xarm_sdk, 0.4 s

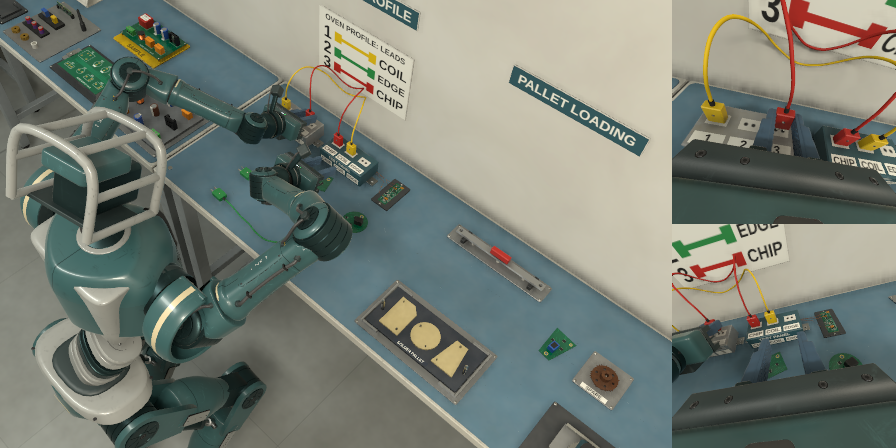R 545 -93 977, 90 -1 -44, -1 -100 0, 37. L 675 89 930, 91 -1 -42, -1 -100 0, 23. Base. Camera -236 -825 2168, 45 40 -80, 68 -73 2
right.set_servo_cartesian([544.9, -92.8, 977.2, 179.8, -64.2, -0.1])
right.set_gripper_position(284)
left.set_servo_cartesian([675.3, 89.4, 929.6, 179.5, -65.1, 0.0])
left.set_gripper_position(176)
base.move(0.0, 0.0, 0.0)

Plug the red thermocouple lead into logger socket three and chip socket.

right.set_servo_cartesian([545.0, -92.8, 977.4, 179.8, -64.2, -0.1])
left.set_servo_cartesian([675.7, 90.0, 910.0, 180.0, -64.6, -0.5])
left.set_gripper_position(0)
base.move(0.0, -0.1, 0.0)
